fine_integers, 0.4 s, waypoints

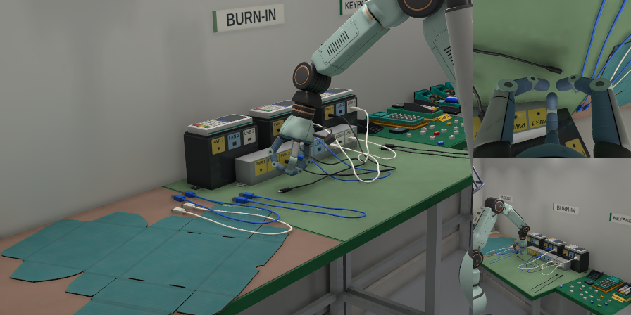R 459 162 844, 9 33 -94, 25 90 35, 14, tips 0 -13 135, 14 7 133, -14 8 132. Base. Camera -580 1333 1338, 69 -67 -27, -70 -71 -6
45931,16207,84437,4086,30230,5397,1377,0,-1308,13513,1405,745,13287,-1358,782,13242,0,0,0

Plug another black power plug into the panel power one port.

45867,16160,84361,4086,30231,5397,909,0,714,12491,1418,758,13288,-1365,797,13237,12,65,0
